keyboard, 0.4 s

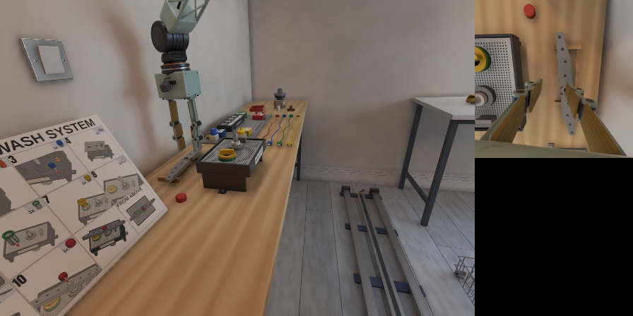R -192 257 781, 2 100 -1, -90 2 44, 58. Base. Camera 1162, -3 39 92, 100 7 0

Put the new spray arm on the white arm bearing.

> a30 f23 w5 q11
